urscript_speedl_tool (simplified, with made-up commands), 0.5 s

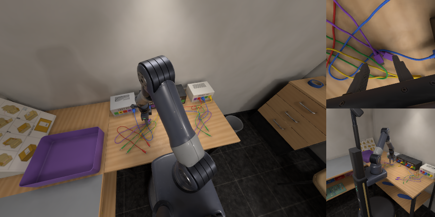R -122 712 438, 2 100 0, -4 0 100, 50. Base. Head -12 53. Camera 770, 0 80 61, 100 0 0

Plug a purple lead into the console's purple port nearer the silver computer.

speedl(in_tool([0.059, -0.021, 0.057, 0.27, 0.02, -0.29]), a=5)
rq_move(200)
set_base([0.000, 0.000, 0.000])
set_head([0.00, 0.00])
